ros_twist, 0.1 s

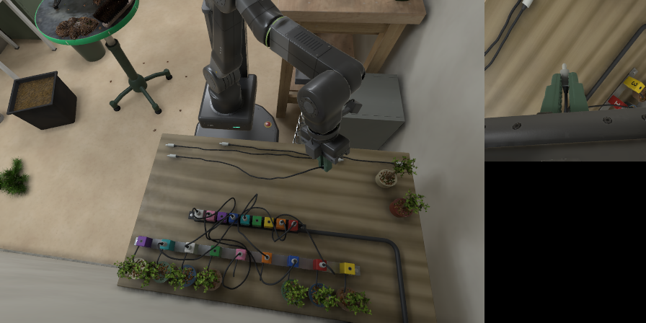R 509 371 135, 21 25 -94, 69 64 33, 8. Base. Camera 784 221 740, -40 -11 -91, -11 99 -7

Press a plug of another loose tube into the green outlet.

twist: {linear: {x: 0.134, y: -0.182, z: 0.002}, angular: {x: -0.67, y: -0.69, z: 0.65}}
gripper: {position: 0.000}
cmd_vel: {linear: {x: 0.000, y: 0.000}, angular: {z: 0.00}}
